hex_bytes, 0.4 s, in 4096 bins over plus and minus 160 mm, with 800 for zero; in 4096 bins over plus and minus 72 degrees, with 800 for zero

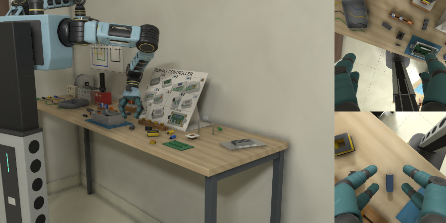R -180 389 1727, -7 91 -40, -99 0 16, 42, tips 19 -29 131, 19 29 131, -19 29 131, -19 -29 131. L -476 45 2106, 0 100 0, 86 0 -50, 112, tips 19 66 131, 19 -66 131, -19 -66 131, -19 66 131. Base. Camera 461, 0 21 98, 100 1 0

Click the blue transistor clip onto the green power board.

7D77F684B7F880280DB7080083A8018007C58018007CB80180083A8027FE7FC800800800800000800800800800800800800800800800800800800800800
